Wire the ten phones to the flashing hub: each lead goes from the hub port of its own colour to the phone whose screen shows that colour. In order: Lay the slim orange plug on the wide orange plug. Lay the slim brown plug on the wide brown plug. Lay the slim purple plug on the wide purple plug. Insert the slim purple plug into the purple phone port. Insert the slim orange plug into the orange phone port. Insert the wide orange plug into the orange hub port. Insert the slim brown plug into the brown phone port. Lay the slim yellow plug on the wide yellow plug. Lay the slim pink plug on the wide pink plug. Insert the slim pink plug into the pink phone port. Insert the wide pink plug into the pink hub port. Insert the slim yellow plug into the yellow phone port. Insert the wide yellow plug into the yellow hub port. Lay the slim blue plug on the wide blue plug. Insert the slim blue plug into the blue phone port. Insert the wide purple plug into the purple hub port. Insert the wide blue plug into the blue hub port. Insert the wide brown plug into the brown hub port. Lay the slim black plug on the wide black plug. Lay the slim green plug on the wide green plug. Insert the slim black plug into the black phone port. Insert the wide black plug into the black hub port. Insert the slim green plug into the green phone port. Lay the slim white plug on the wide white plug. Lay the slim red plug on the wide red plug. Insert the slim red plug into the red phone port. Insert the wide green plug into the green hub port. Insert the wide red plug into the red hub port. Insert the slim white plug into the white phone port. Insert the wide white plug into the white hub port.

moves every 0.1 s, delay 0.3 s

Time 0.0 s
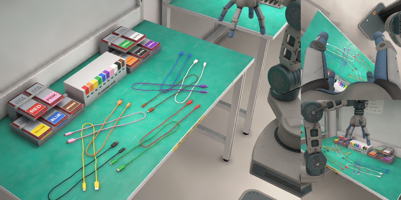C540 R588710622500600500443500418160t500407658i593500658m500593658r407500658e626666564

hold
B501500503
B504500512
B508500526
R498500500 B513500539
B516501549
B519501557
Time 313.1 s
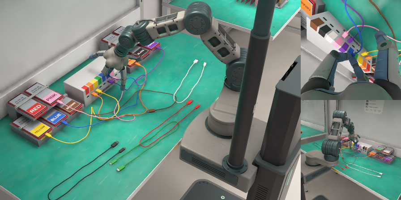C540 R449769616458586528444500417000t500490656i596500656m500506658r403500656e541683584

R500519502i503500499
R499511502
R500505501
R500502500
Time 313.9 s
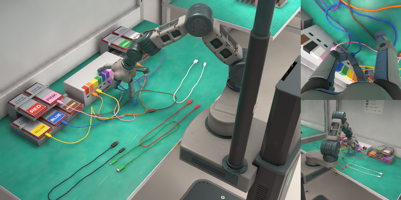C540 R456782613460588527444500417000t500490656i597500656m500506658r404500657e540684584

R481501511496497503500
R482501511496497503500
R488500508497499502500t500516491m500473481r498500499
R492499505m500474482r499500499
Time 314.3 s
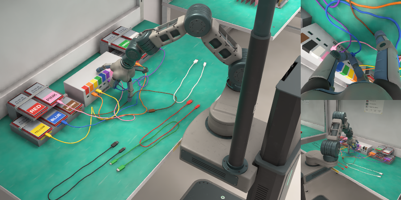C540 R453782615459588525445498417000t500490656i597500656m500506658r404500657e539685585

R494500504t500514492m500476483
hold
Rt500516491m500473481
Rt500519488m500469476r499500500
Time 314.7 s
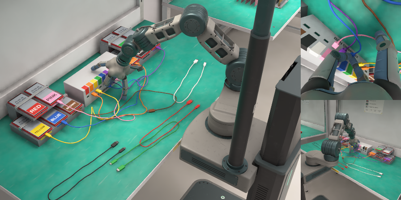C540 R448783617457588521446493416000t500490657i597500656m500506658r403500656e536687589

Rt500522485m500465471
Rt500526481i501500500m500460463
Rt500529478m500456458
Rt500530477m500455455
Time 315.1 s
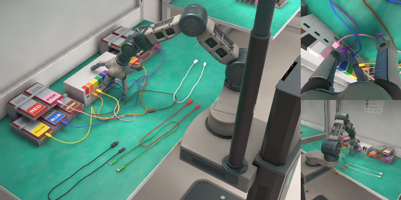C540 R448783618457588520446493416000t500490657i597500656m500506658r403500656e535688589

hold
Ri500500499
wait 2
R498500502
R496500503
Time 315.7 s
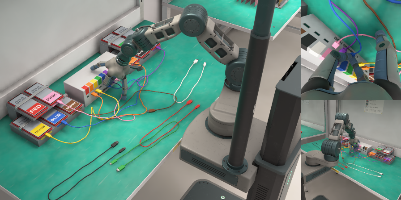C540 R448783618457588520446493416000t500490656i598500656m500506658r402500656e535688589

R495500504
R495500504500499501500
hold
hold
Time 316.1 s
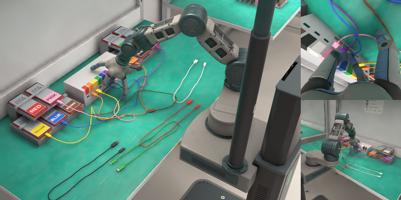C540 R448783618457588520446493416000t500490656i598500655m500506658r402500656e535688589

R495500504
R494500504
hold
hold
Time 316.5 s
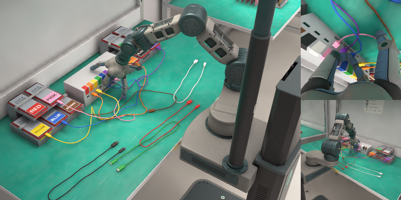C540 R448783618457588519447493415000t500491656i598500655m500506658r402500656e535688590

R493500505
R492500506
R491500506
R492500506
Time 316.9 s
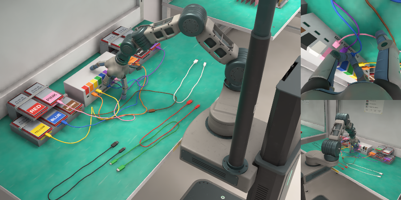C540 R447783618457588519447493415000t500491656i598500655m500506658r402500656e535688590

hold
hold
Rm500455456
R498499502t500522484i507500497m500465469r493500497
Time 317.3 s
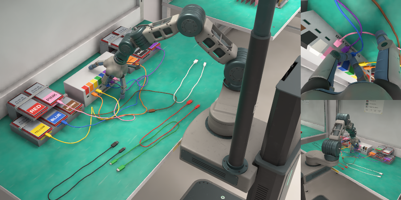C540 R446783619457588519447493415000t500491656i598500655m500506658r402500656e533689591

R499499502t500507495i517500491m500488489r485500491
R500498501t500495501i521500487m500507499r482500489
R501497501t500493502i519500486m500510500r486500490
R502497500i510500492m500510501r486500489e505501498
R502494499i506500494m500506501
R502488498t500494500i503500497m500507500
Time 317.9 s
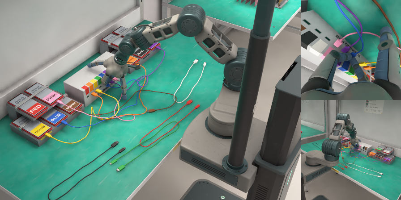C540 R446783619457588520447493415000t500490655i612500648m500507656r390500649e534688590

R503483498500500499500t500493500m500507500
R505481497499501497500
R509482493495501488500
R513484490492502480500m500501500
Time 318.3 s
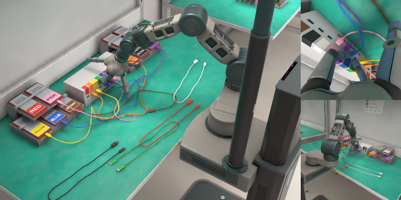C540 R446780619456588520447493415015t500483658i623500639m500517657r377500639e536688590

R512490490492502479500
R509495492494501484500
R505499496496500491500
hold
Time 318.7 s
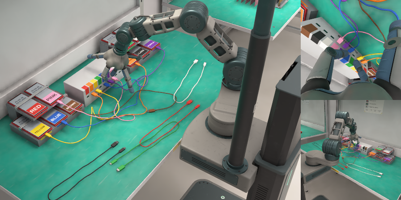C540 R451772617471594515445496417026t500477658i624500638m500523657r376500638e535684590

hold
hold
R508501494500495500500t500505500m500494500
R518503487500488500500m500490500
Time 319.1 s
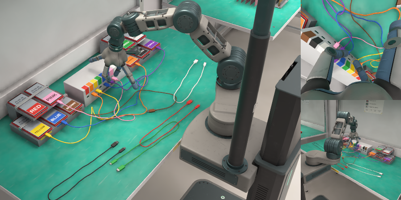C540 R453771614485598510444500417026t500477658i624500638m500523657r376500638e530685591

R529504480500482500500t500505500m500495500
R535506474500477500500t500505500m500495500e535488489
R539507471500474500500t500501500m500499500e536489488
R541506469500473500500t500508496i498500502m500487494r501500501
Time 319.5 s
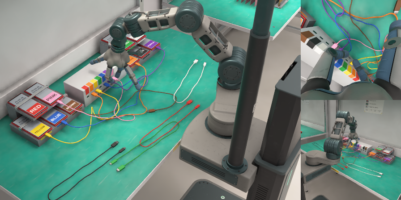C540 R456772613485598509448500414021t500480658i624500638m500520657r376500638e533683590

R541506469500473500500t500502499i501500500m500498499r500500499
R540507470499473500500t500508496i497500503m500488493r502500502
R534506475499478500500t500513492i493500506m500481487r506500505
R526504482499484500500t500516490m500476483r507500506
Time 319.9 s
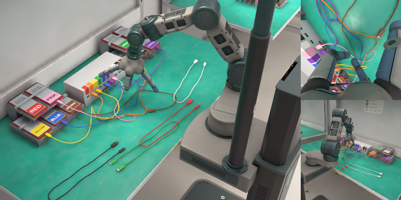C540 R471774602482598504480500402010t500484657i624500638m500514657r376500638e548678585

R516503488500489499500t500511493i493500505m500483488r507500505
R509502493500493499500t500505497i493500505m500492495r507500505
R504501497t500498501i493500505m500502501r507500505
Rt500495502i493500505m500507503r507500505
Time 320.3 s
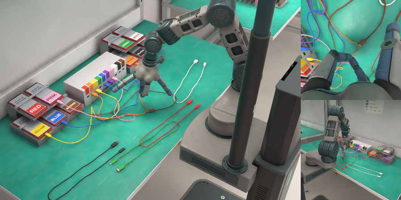C540 R488777589481598497518500402000t500491654i618500643m500505652r381500642e560673581

Ri493500505r507500505
Rt500501500i496500502m500499499
Rt500512494i499500500m500483489r501500501
Rt500522486i499500500m500469476r501500500
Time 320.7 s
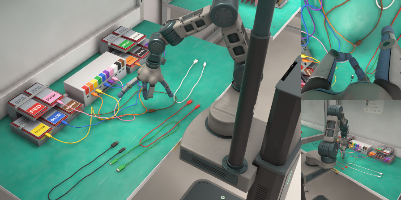C540 R491777587482598496524500403000t500489655i610500649m500507654r389500648e561673581

Rt500522484i497500502m500469473r503500501
Rt500516489i492500504m500477481r508500504
Rt500512491m500482485
Rt500505495i502500499m500491491r498500499
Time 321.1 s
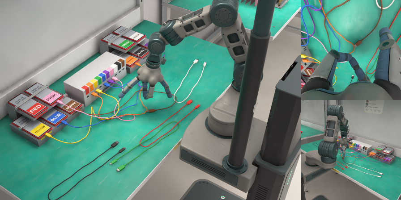C540 R490777587482598496524500403000t500492654i606500651m500505652r393500651e561673581

Rt500492501i514500492m500508501r487500492
Rt500483505i521500486m500521506r481500488
Rt500484505m500521507r483500488
Ri512500491r488500490
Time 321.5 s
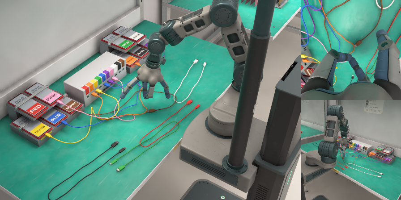C540 R490777587482598496524500403000t500491653i601500654m500504651r399500654e561673581

Rt500498501m500506502
Rm500501501r497500497
Rt500502500
Rm500498500
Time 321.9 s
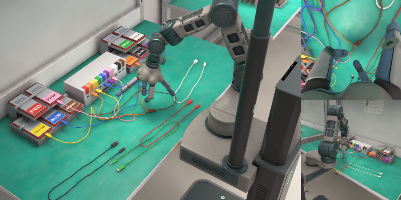C540 R490777587482598496524500403030t500475657i621500641m500524656r379500641e561673581

hold
Rt500501500
hold
hold
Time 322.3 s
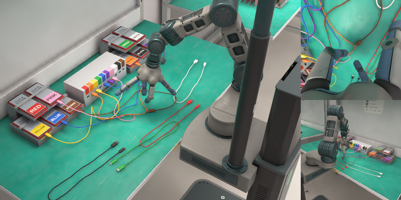C540 R490777588482598496524500403029t500476658i624500638m500524657r376500638e561673581

Rt500511500m500489500
Rt500508497i499500501m500489496r502500502
Rt500504500i499500500m500497500r499500500
Rt500503501i500500499m500497501
Rt500502501i501500499m500499502r499500499
Rt500503500m500497501
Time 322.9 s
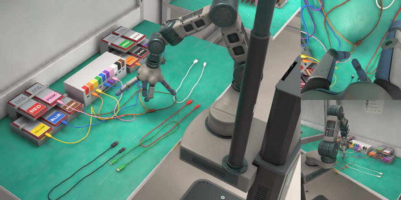C540 R490777587482598496524500403011t500485656i624500638m500515656r377500639e561673581

Rt500511494i499500501m500485492r502500502
Rt500501499i500500501m500499499r501500500
Rt500498501m500502501r500500499
Rr499500499
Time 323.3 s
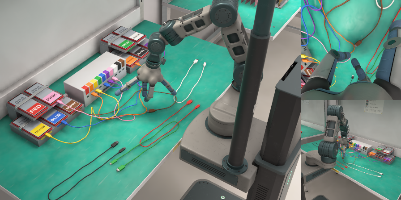C540 R490777588482598496524500403007t500487657i624500638m500513657r376500638e561673581

Rm500502502
hold
hold
hold
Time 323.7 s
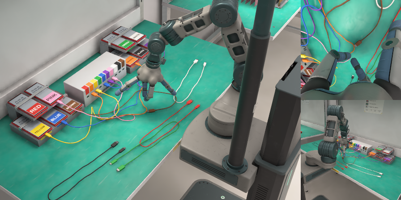C540 R490777588482598496524500403005t500488657i624500638m500512657r376500638e561673581

R508509501500499500500
R515519502499498500500
R516529502
R512533502500499500500e492510501
R507529501
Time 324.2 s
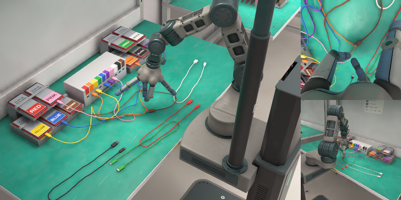C540 R491778588482598496524500403006t500488657i624500638m500513658r376500638e561673581

R503520500
R500512500
R500507500
hold
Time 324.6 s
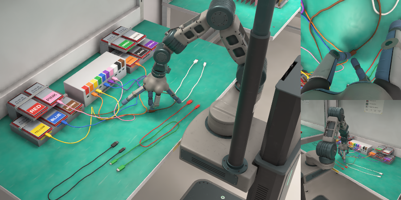C540 R497791588483598495526500404006t500488657i624500638m500513658r376500638e558676581

hold
Rt500504500m500495500
hold
Rt500499500m500495500
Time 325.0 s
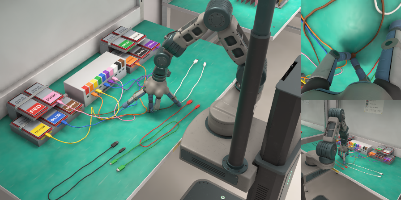C540 R497795588482598495526500404005t500488657i624500638m500512657r376500638e556678582

Rt500506497m500490495r501500501
Rt500518489i497500503m500473481r505500505
Rt500528481i494500506m500460466r507500506
Rt500529478i493500506m500458461r507500506
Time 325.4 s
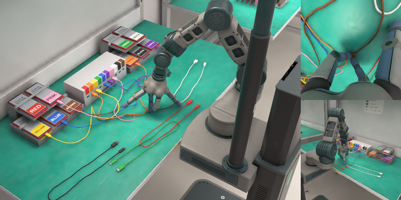C540 R497794588482598495526500404002t500489657i624500638m500510658r376500638e556677582

Ri492500506r507500505
Ri493500506r507500505
Ri493500505r507500505
Ri493500505r507500505
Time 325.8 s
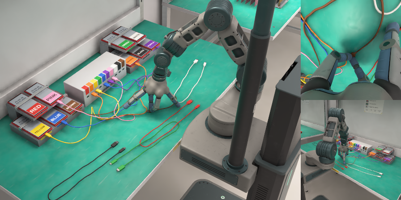C540 R497794588482598495526500404000t500492656i618500643m500507657r383500644e556677582

R499500501i493500505r507500505
R498489503500501501500i493500505r507500504
R495477508500503501500
R489471522500509500500t500527480i493500505m500460464r504500502
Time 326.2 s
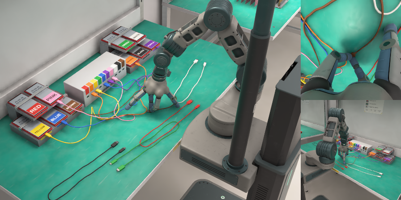C540 R497794588483598495526500404000t500492656i616500645m500507657r391500650e556677582

R481472537500515500500t500523485i493500505m500466473r506500503
R475476548500519500500t500520487m500470477r506500503
R473480551500521500500t500519488i500500499m500471478
R473483552500522500500t500516490i503500498m500475482r504500502e484510519
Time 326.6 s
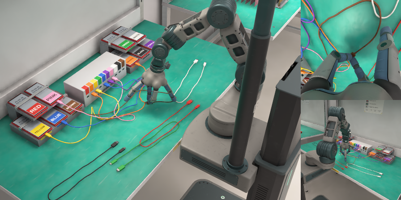C540 R494785595482598497517500401000t500492656i608500651m500507657r397500653e559675583

R472484553500522500500t500517490m500474482e482512520
R473484553501522500500t500520487i503500498m500470477r501500500e478514522
R472485553501521500500t500523485m500466473
R473484553501521501500t500525482m500462468r499500499
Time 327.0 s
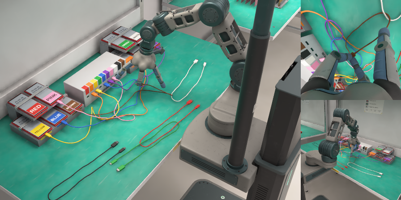C540 R483777614482598501490499400000t500492656i606500652m500508657r403500656e554678590

R473484551501520501500t500528479m500459463
R474489543501516500500t500529478m500458460
R476496533501511500500
R481501521501506500500
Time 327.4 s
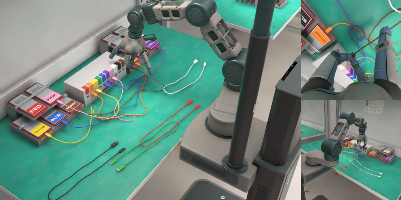C540 R472771637483598507459499409000t500492656i608500651m500508657r404500656e543684600

R486503513t500527480m500460464
R491504507t500525483m500463469r501500501
R494503503t500520487i498500501m500470477r504500502
Rt500514491m500477484
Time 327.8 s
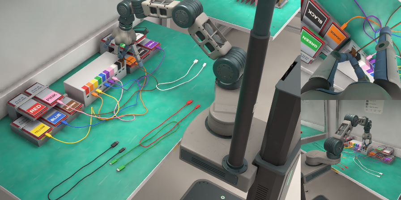C540 R462768651485598510444500417000t500492656i609500651m500508657r403500656e531689608

Rt500513492m500478485r501500500
Ri497500501r499500499
hold
R500500500i496500502r498500499
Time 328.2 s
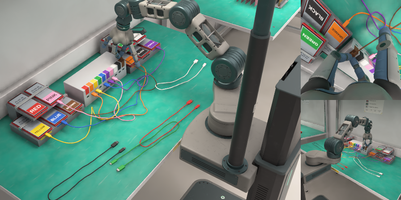C540 R459769653485598510444500417000t500492656i607500652m500508657r406500657e528691609

R499504500i494500503
R499508500500500502500
R500507499503500506500
R502503499507500510500t500514492i497500501r499500500
R503504498509500512500t500517490m500474482e526495487
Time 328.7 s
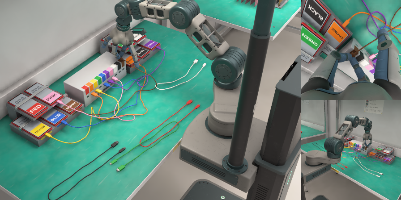C540 R459770653485598510444500417000t500492656i602500654m500508657r404500656e528692609

R504504498509500513500t500520487m500470477r499500500e527496487
R504505498509500513500t500523484m500466473e524495487
R503505498509500512500t500526482m500463468
R502505498505500507500t500528479m500460463
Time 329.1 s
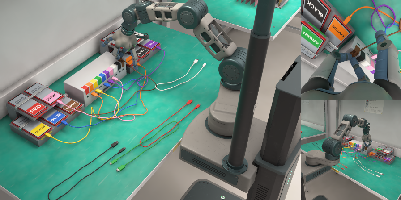C540 R458771653473594518444500417000t500491656i598500656m500507657r403500656e536689606

Rt500529477m500458460
R501504500500500500500m500458461
hold
hold
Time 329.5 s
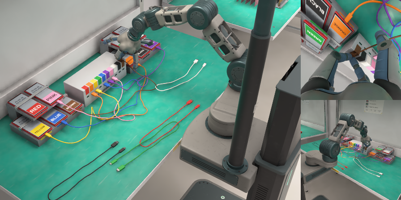C540 R459771653457586529444500417000t500491656i597500656m500507657r403500656e544687601

R508497495
R516491490
R526492483500500499500t500527480m500460464r501500500
R533500478499500498500t500522486i497500502m500465472r503500501
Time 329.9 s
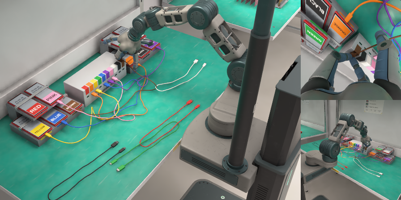C540 R459771653457586529444500417000t500492656i597500656m500507657r403500656e545687601

R531512478498500497500t500517490i494500503m500472480r506500502
R524521483498500497500t500516490i497500501m500473481r503500501
R513527491t500516491m500474482r501500500
R504527498t500513492i502500499m500478485r498500500
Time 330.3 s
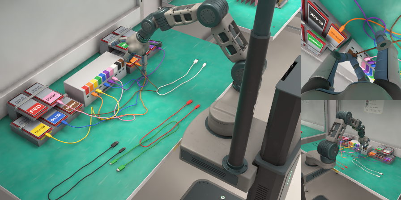C540 R471770645459587528444500417000t500492656i596500657m500508657r404500656e553682595

R499519501i503500499r497500499
R499512501
R500505500
R500502500
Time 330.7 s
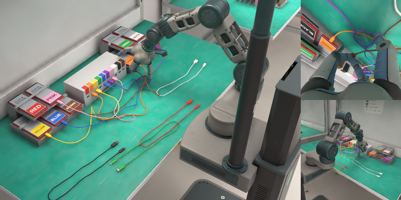C540 R476780642461588527444500417000t500492656i594500657m500508657r406500657e554682594

hold
R500500500
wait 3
R491501507496498502500
R482502513494496504500
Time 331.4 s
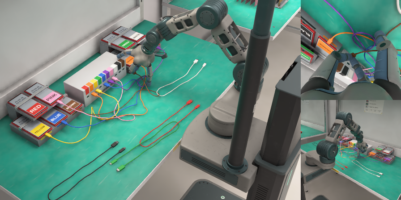C540 R476782642461588527444500417000t500492656i596500656m500508657r404500656e553683595

R483502514495496504500t500515491i501500500m500475483r499500499
R489500509497498502500t500514492m500477485e497510511
R493499505r499500500
R494499504500500501500
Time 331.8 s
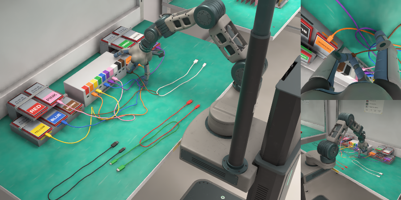C540 R471783645457588521447494416000t500492656i596500656m500508657r404500656e551685599

R496500502
hold
Rt500517489m500472480
Rt500520487i500500499m500468476
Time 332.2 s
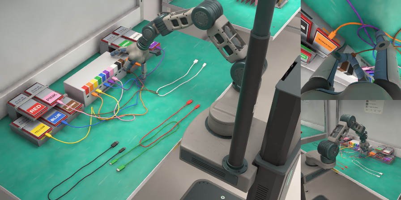C540 R468783647456588518448491415000t500492656i598500656m500508657r403500656e549688602

Rt500523484m500464471
Rt500527480m500459463
Rt500529477m500456458
hold
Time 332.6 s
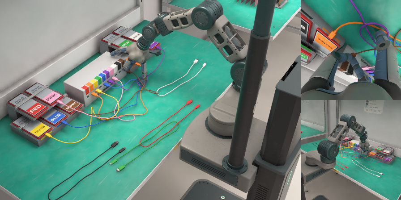C540 R468783647456588519448491415000t500492656i597500656m500508657r403500656e549688602

Ri500500501
hold
hold
R498500502
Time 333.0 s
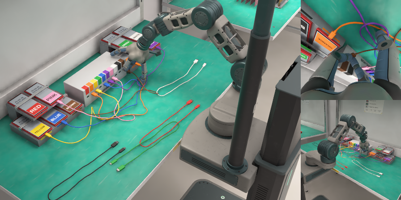C540 R468783647456588518448491415000t500493656i597500655m500508658r403500656e549688602

R496500503
R495500503
R495500503501500500500
R495500503
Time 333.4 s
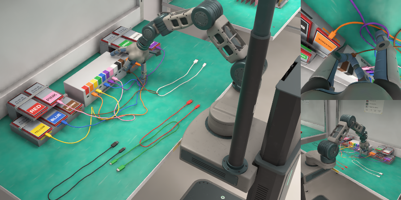C540 R468783647456588518448491415000t500493656i598500656m500508658r403500656e549689602

hold
R496500503
hold
hold
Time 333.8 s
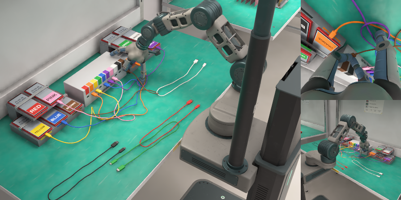C540 R467783648456588518448492415000t500493656i598500656m500509658r403500656e548689603

R495500504
R493500505
R492500506
R491500506
R491500506
hold
